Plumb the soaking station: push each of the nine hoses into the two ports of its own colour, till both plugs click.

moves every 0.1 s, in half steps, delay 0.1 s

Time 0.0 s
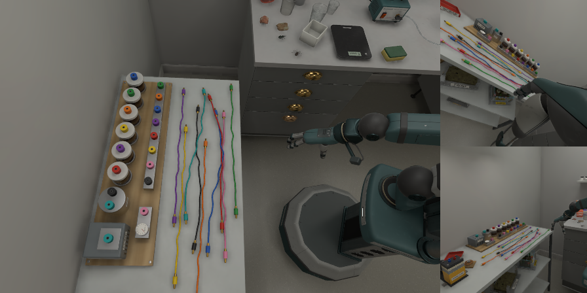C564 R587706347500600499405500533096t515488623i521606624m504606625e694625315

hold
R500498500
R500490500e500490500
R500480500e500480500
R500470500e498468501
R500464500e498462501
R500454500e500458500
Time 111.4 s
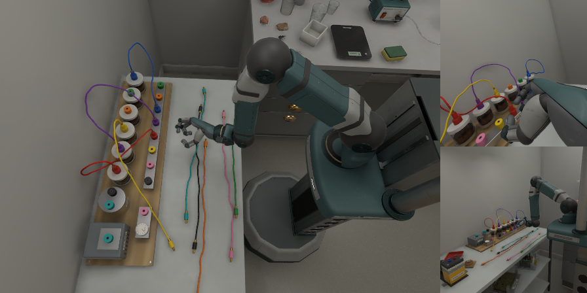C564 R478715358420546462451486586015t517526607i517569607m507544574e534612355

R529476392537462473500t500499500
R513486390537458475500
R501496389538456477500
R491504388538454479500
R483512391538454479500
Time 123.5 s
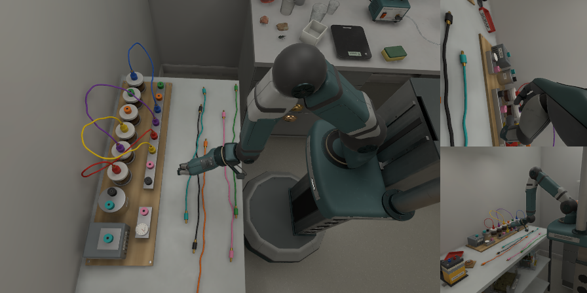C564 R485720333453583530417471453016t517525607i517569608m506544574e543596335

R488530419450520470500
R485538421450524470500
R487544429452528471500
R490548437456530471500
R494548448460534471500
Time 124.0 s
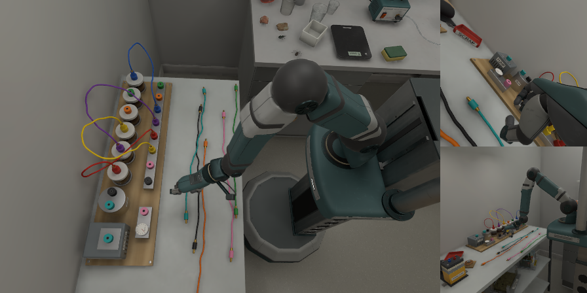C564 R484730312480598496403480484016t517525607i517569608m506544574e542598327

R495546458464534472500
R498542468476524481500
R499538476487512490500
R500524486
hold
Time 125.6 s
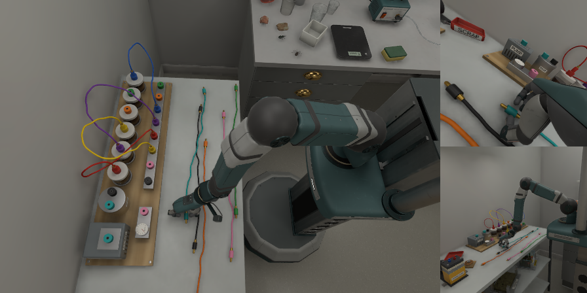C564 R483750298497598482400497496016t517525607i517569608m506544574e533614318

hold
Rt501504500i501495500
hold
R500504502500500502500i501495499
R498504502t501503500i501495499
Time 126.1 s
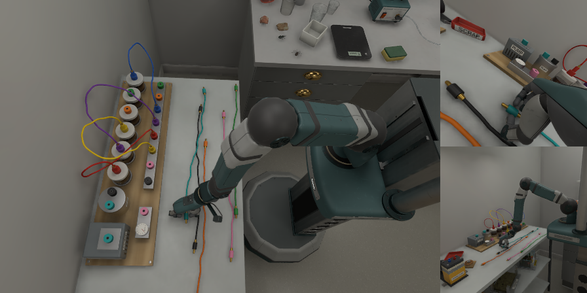C564 R483750298498598482400497496012t517527606i518565608m506544574e533614317

Ri500495500
Rt500503500i500495500
Rt500503501i500495501
Rt500504501i501495500
Rt500504501i501497500
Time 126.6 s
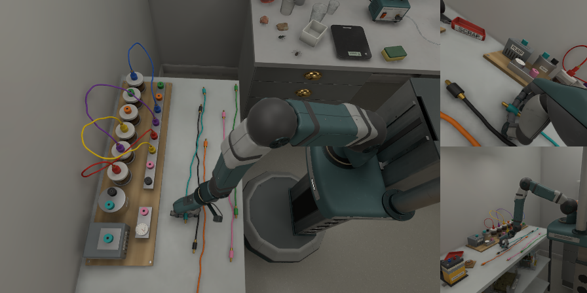C564 R483750298497598482400496496005t518531606i518558608m506544574e533614318

Rt500502499i501497498
Rt500508496i501491494m500500497
Rt501514493i502486491
Rt501514493i503486491m500500497
Rt501515493i503484490m500500497
Rm500500497
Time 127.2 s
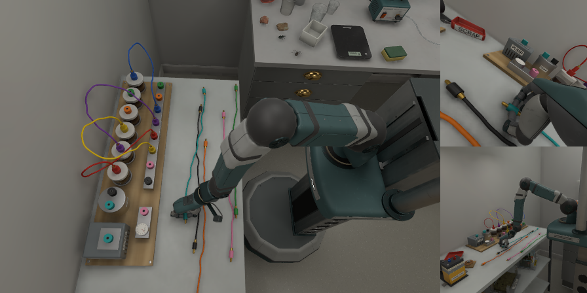C564 R483750298497598482400496496002t518534605i520557608m506544571e533615318

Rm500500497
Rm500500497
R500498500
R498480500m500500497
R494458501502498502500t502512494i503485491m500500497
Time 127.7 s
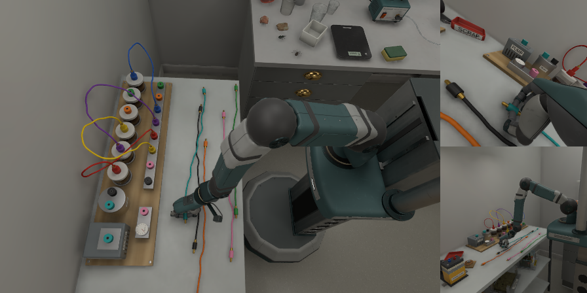C564 R483750298497598482400496496001t518534605i519557608m506544567e533614318

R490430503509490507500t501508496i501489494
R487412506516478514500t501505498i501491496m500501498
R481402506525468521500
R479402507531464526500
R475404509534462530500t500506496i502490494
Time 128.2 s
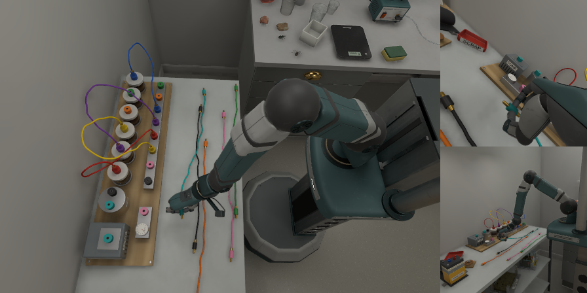C564 R480732299489599492402488482002t518534606i518558609m506545563e541601320

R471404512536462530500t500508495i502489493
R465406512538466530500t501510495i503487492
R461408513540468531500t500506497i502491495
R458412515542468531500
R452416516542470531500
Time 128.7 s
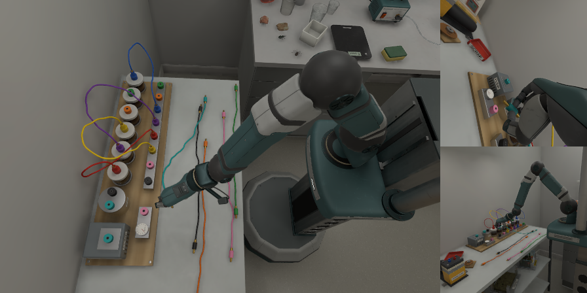C564 R471707303462591516420476446002t519534606i518557608m506545563e554588324

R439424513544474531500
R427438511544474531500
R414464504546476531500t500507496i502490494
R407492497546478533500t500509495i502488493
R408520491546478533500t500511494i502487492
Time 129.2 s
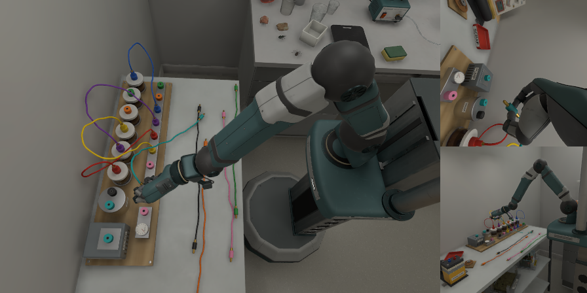C564 R453689307433566535442484420002t519534606i519557608m506545563e555586326

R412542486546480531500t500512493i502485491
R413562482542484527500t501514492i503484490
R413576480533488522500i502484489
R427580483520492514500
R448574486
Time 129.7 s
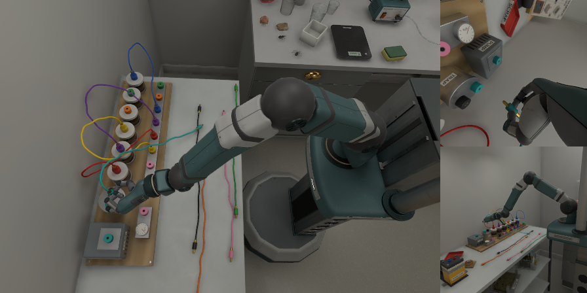C564 R428698304415532541458504409002t518534606i519557608m506545563e536607321

R473560491
R489548495498500500500
R498528496t501513493i502485491
R500512498t501508496i502489494m500500499
Rt501505497i501492495
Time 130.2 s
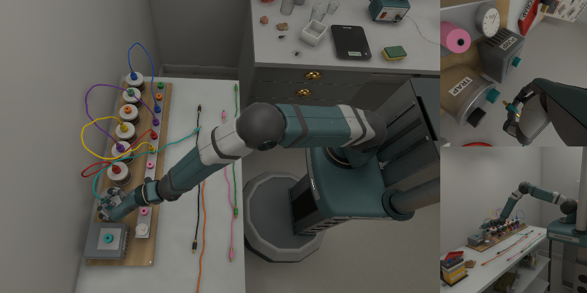C564 R420712302413529541459506409002t518534606i519557608m506545563e529621319

Rt500505497
Ri497491495
Ri500491495
hold
R502500500
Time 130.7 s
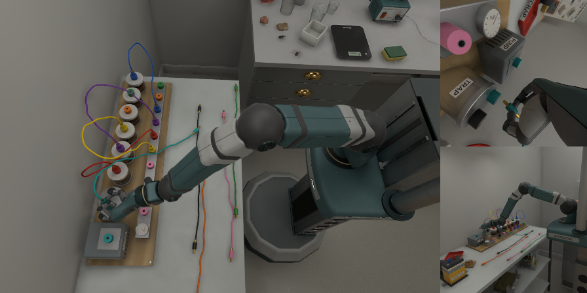C564 R420713302413529541459505409002t519534606i518557608m506545562e529622319

hold
hold
hold
R492498503498500504500
R489500505497502508500
R491508505497502508500
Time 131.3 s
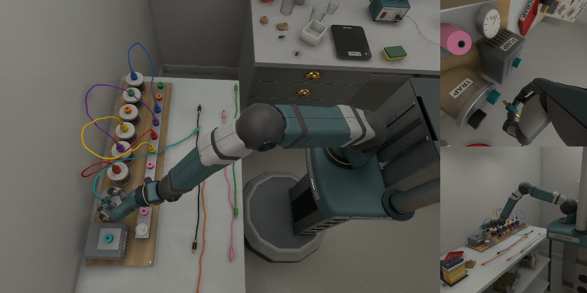C564 R420712302413528541459505409002t519534606i519557608m506545562e528622319

R496514502
R500516500
R502516500
R506514499
R510508497500498500500
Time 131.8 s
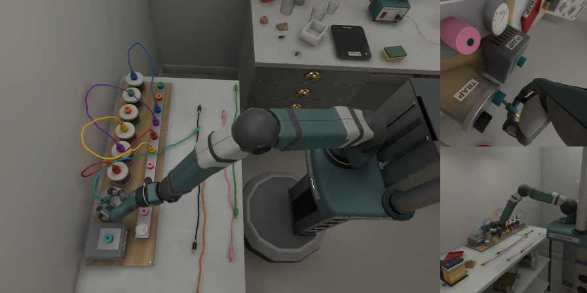C564 R419716302412526541458502409002t519534606i519557608m506545562e527626319

R511508495
R511508495t501507496i502490494m500500501
R510508497t501509495i502488493
Rt501511495i502487492
Rt501512493i501485490
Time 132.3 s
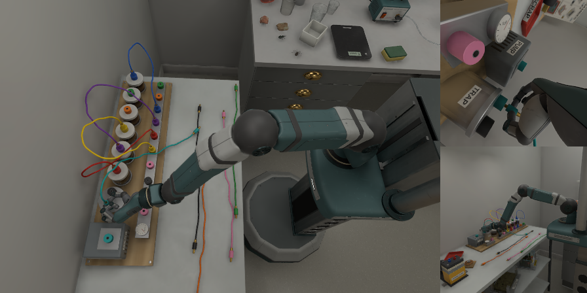C564 R421717301412525540459501409002t519534606i521557609m506545563e527627319

Rt502514492i502484489
Rt502515492
hold
R502508502502500498500
R502514504503500496500
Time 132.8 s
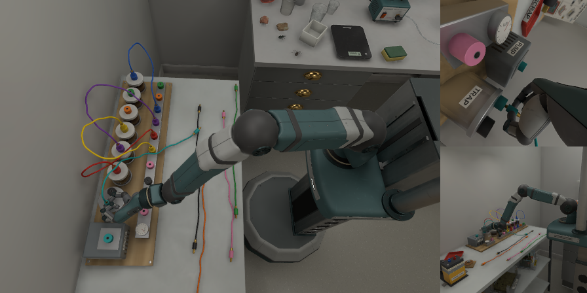C564 R421717301412526540459502409002t518534606i518557608m506545563e527627319

R502520504503500496500
R502524504
R503528506
R505528505
R505528505
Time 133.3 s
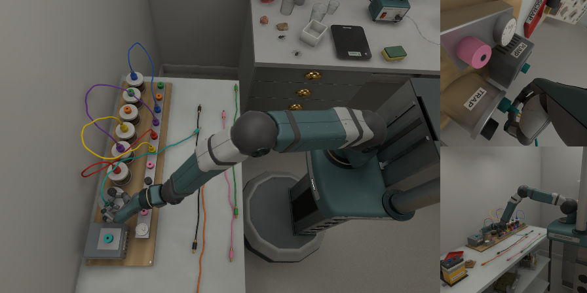C564 R421719302412526541459503409002t517535606i518557608m506545563e526628319

hold
hold
R502508502t502508496i502490495
R500498500t500501500i500499500
R500496500t500498500i500502500
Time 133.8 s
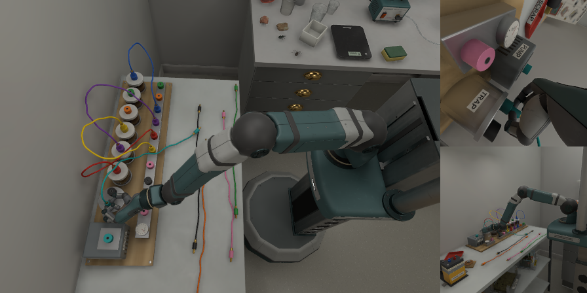C564 R421720302413527541459503409002t516535606i518558609m506545563e526629319

R502496500t500496502i500504500
R516494500t499490500i499510499m500499502
R536494498500498500500t500491500i499511499m500499506
R561492501t500495499i499507499
R579492507500498500500i500501499m500500506
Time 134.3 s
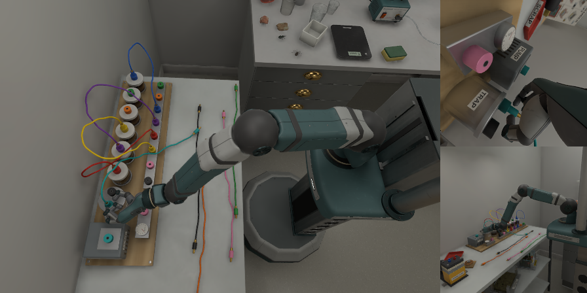C564 R425719302413527540459504409015t516526606i517568608m506544565e527626318

R603492516t501501500m500500506
R624492523500498500500
R637490530m500500503
R637486536
R631482547493504495500m500500501
